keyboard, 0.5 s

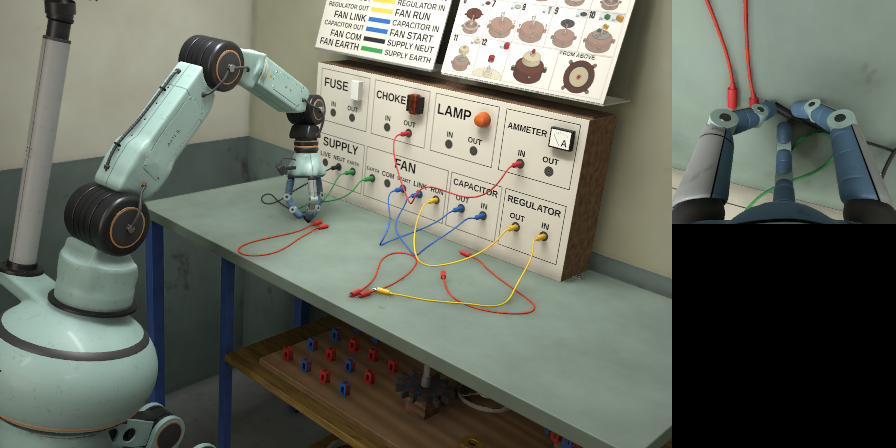R -31 610 1780, 7 98 -18, -34 19 92, 19, tips 0 -18 147, 15 9 147, -15 9 147. Base. Camera 630, 2 34 94, 100 -7 0

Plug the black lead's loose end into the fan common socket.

> d1 f1 s3
